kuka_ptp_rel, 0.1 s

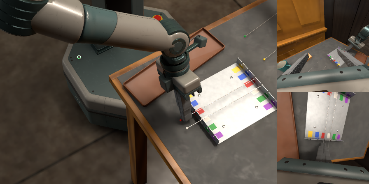R joints -62 147 51 116 -99 55 -7, 619 -173 22, 32 3 -95, 95 0 32, 0. L joints 58 46 -16 139 -111 90 37, 570 197 273, 73 -50 -46, -54 -84 7, 128. Torso joints 555. Camera 1046 -565 1095, -44 26 -86, 52 85 -1

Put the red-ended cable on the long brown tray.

R: PTP_REL {A1 0.77, A2 0.24, A3 1.04, A4 -0.30, A5 1.66, A6 0.95, A7 -0.75}
R: GRIP(0.2)
